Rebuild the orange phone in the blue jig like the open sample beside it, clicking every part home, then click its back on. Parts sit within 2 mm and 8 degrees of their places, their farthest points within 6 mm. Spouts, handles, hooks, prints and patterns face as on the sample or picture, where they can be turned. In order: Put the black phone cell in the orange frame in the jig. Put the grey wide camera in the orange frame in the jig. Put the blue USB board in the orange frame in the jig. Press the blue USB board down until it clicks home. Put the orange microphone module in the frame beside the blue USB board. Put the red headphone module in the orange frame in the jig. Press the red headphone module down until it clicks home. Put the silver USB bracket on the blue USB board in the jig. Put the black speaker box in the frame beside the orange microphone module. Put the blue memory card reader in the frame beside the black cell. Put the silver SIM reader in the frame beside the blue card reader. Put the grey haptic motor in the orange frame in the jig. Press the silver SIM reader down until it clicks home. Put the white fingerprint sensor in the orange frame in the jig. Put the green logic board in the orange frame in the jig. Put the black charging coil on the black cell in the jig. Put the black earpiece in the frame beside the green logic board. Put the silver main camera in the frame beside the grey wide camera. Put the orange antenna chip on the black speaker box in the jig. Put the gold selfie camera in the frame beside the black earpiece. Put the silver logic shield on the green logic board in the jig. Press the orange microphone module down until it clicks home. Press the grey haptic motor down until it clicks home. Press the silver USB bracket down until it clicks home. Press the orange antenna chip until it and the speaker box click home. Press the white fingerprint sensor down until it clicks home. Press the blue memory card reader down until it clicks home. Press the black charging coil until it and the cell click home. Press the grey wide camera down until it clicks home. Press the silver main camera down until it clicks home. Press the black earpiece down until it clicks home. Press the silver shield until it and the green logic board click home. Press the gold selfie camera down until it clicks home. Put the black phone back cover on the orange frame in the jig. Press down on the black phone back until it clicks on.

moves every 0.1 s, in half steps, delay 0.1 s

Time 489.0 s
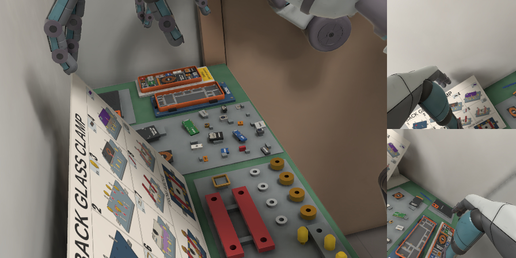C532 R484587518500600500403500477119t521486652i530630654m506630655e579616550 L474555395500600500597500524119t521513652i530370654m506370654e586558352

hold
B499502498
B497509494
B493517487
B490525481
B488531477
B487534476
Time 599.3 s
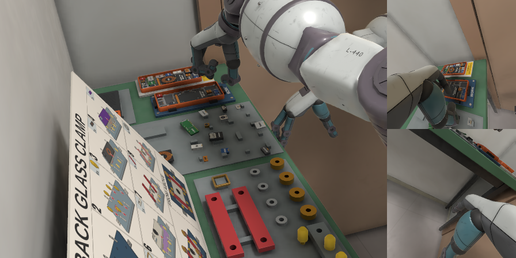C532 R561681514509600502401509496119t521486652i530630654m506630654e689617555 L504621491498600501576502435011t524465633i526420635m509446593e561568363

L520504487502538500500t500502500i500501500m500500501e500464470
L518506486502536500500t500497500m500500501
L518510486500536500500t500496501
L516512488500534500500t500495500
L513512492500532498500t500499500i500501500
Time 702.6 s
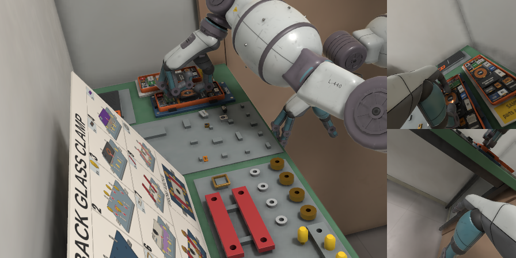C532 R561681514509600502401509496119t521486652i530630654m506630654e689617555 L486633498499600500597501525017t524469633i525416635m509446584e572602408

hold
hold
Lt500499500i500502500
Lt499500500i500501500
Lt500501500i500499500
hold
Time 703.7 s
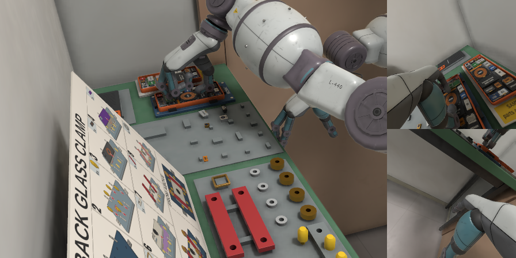C532 R561681514509600502401509496119t521486652i530630654m506630654e689617555 L486633498499600500597501525021t524471633i525414636m509446584e572602408

hold
L500490500
L500472500
L500458500m500500502
L500458502m500500505
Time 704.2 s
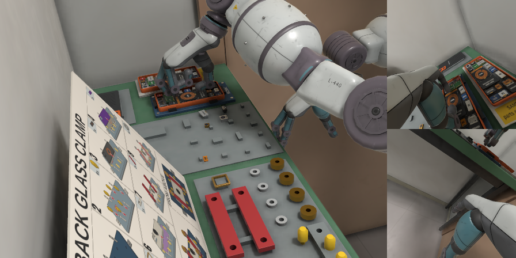C532 R561681514509600502401509496119t521486652i530630654m506630654e689617555 L486630498499600500597501525023t524472633i525412636m509446584e571602408

L502470500i500500499m500500507
L502480500m500500506
L500490500m500500504
hold
hold
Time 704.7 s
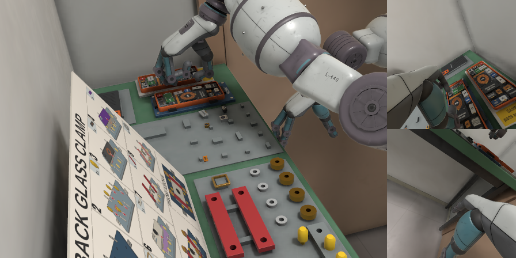C532 R561681514509600502401509496119t521486652i530630654m506630654e689617555 L486624498499600500597501525023t524472633i525412635m509446592e569601408

L500500500
hold
L502498498500502500500t500498500i500501500m500500501
L507494495500520500500t500495500i500505500e496492469
L512490490500540498500
L521490479500562498500t500496500i500505500
L528492472500576498500i500505500e508472390
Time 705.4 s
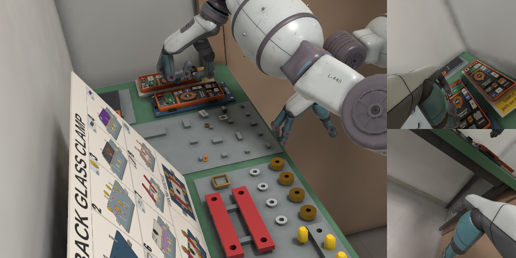C532 R561681514509600502401509496119t521486652i530630654m506630654e689617555 L488623497500600499600500507016t524468633i525416635m509446593e569599403

L535496467500586500500e510462378
L535498467502590500500t500498500i500503500e507452382
L537502467502590498500t500497500
L535500467503590496500t500497500
L535500469503590496500t500501499
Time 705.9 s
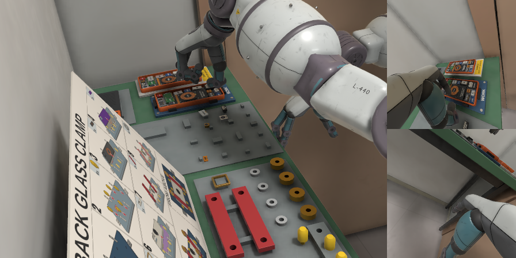C532 R561681514509600502401509496119t521486652i530630654m506630654e689617555 L496622489499600498579500438011t524465634i526421635m509446593e570590377

L533502468503586496500t500499499i500503499m500500498
L528506474503576496500t500498500i500501500m500499500
L521508479503560496500t500499500i500501500m500500499
L514510486503538496500i500499501m500500501
L509510491500518498500t500499500
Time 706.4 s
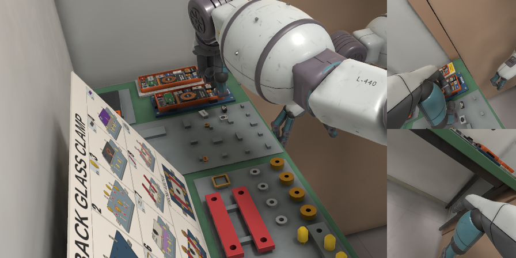C532 R561681514509600502401509496119t521486652i530630654m506630654e689617555 L504624483499600499524499403009t524463633i526422635m509446592e568577363

hold
L502502498
hold
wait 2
L506518503502502500500
L510536503
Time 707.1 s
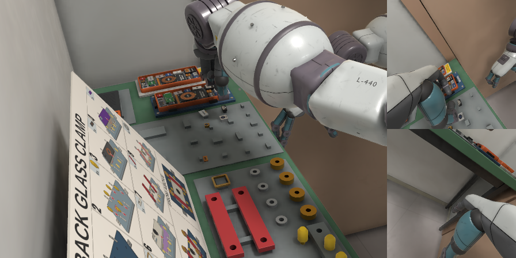C532 R561681514509600502401509496119t521486652i530630654m506630654e689617555 L504625482500600499522499402008t524462633i526422636m509446593e568577362

L510546501
L504540501
L502530500
L502522500
L500508500
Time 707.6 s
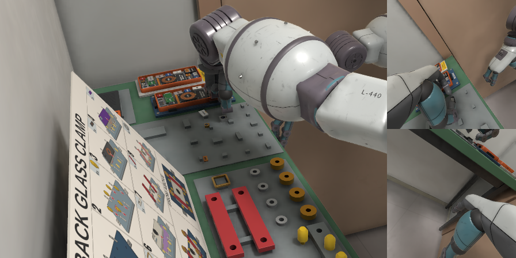C532 R561681514509600502401509496119t521486652i530630654m506630654e689617555 L506634483500600500521500402008t524462633i526422636m509446593e571581363

hold
hold
Lt500499500i500502500
Lt500495500i501505500
hold
Li501505500
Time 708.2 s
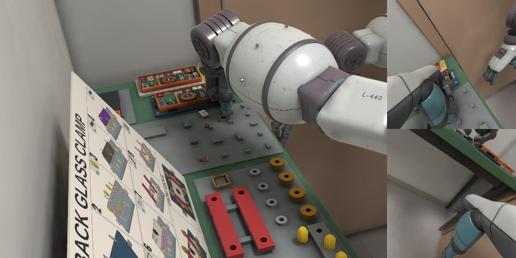C532 R561681514509600502401509496119t521486652i530630654m506630654e689617555 L506635483500600500521500402004t524460633i527424636m509446593e571581363

Lt500501499i500501499
L500502500t500499498i500503498m500500498
Lm500501496
Lt500497499i500503499
Lm500500496
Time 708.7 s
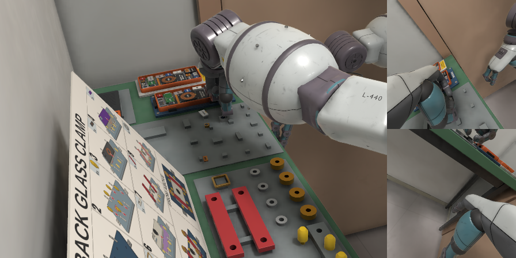C532 R561681514509600502401509496119t521486652i530630654m506630654e689617555 L506635483500600500521500402004t524460633i527426635m509446590e571581363

Lt501497499m500500496
Lm500500496
L500500500m500500497
L498480502
L493446503m500499498
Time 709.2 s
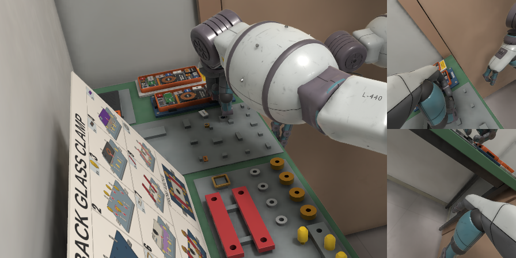C532 R561681514509600502401509496119t521486652i530630654m506630654e689617555 L506635483500600500521500402004t524460633i527426635m509446585e571581363

L466424513502498500500
L427430528500496498500
L393456541500494498500
L380478545500494500500e430476579
L387496542500494500500
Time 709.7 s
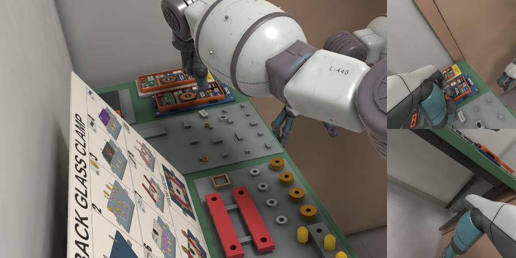C532 R561681514509600502401509496119t521486652i530630654m506630654e689617555 L488620490501600501524500403004t524460633i527426635m509446583e558575374

L402502536500494502500
L423506529
L443512520
L462514513500498502500
L477512507
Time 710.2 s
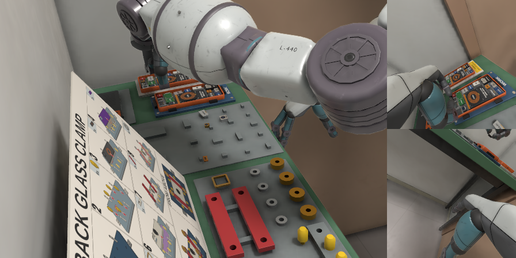C532 R561681514509600502401509496119t521486652i530630654m506630654e689617555 L470622496501600500527500404004t524460633i527426635m509446583e550573387

L490506503
hold
hold
hold
hold
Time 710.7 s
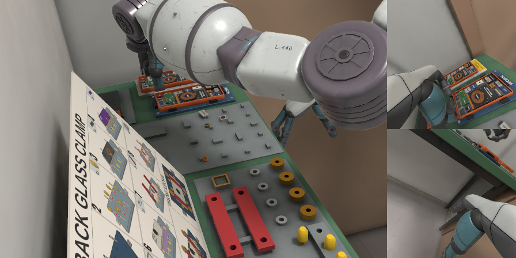C532 R561681514509600502401509496119t521486652i530630654m506630654e689617555 L468623497500600500527500404004t524460633i527426635m509446583e550573390

L500520502
L500538502
L502550502
L500542502500500502500
L500532502
L500524500
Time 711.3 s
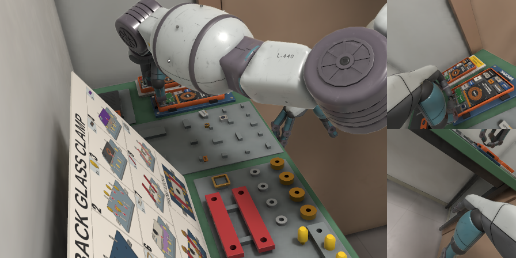C532 R561681514509600502401509496119t521486652i530630654m506630654e689617555 L468631498500600500527500404004t524460633i527426635m509446583e551576391

hold
hold
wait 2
Lt500498499
Lt500499500i500501500
Lt500501500i500499500
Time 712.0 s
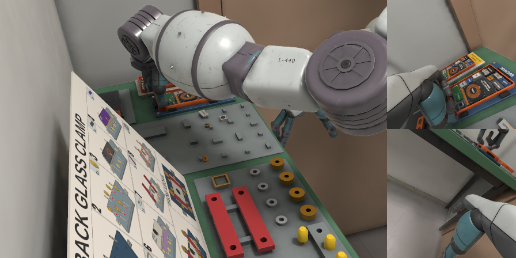C532 R561681514509600502401509496119t521486652i530630654m506630654e689617555 L468634498500600500527500404004t524460633i527426635m509446583e552577392

hold
Lt500502500i500498500
Li500497500m500500504
L500498500t500499500m500500506
L500482500t500499500m500500507
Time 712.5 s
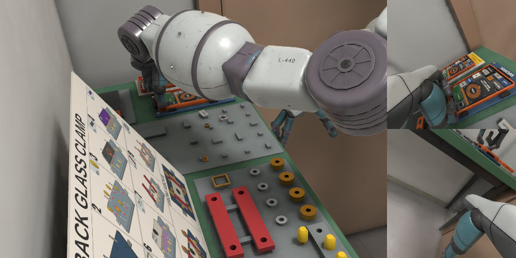C532 R561681514509600502401509496119t521486652i530630654m506630654e689617555 L468634498500600500527500404007t524462633i527423636m509446586e552577392

L500464500m500500506
L500454500e490478488
L502464500
L502476500
L500486500
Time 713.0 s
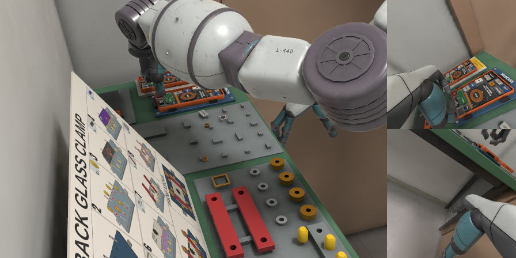C532 R561681514509600502401509496119t521486652i530630654m506630654e689617555 L469626498499600500527500404006t524461633i527423636m509446592e550574390

L498492500
hold
Lm500500501
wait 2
L522490485
L549480467
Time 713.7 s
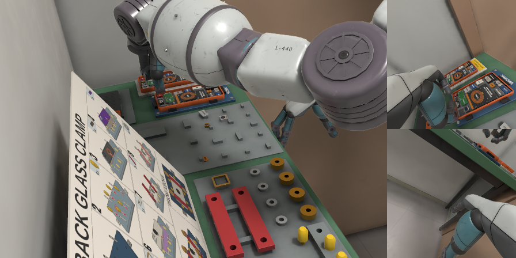C532 R561681514509600502401509496119t521486652i530630654m506630654e689617555 L468624498500600500527500404006t524461633i527423636m509446593e550573390

L579482445
L597490433500502498500
L601502432
L592502437
L578508447
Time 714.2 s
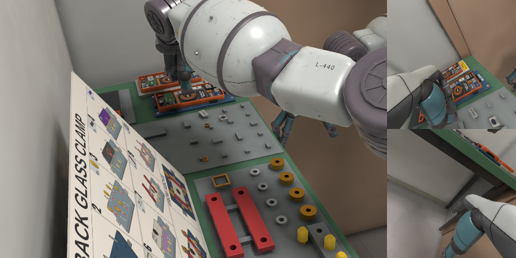C532 R561681513509600502401509496119t521486652i530630654m506630654e689617555 L487621485499600500527500404006t524461633i527423636m509446593e560575371

L565512455e545498440
L549518467500502498500
L534520477
L520518487
L509510491
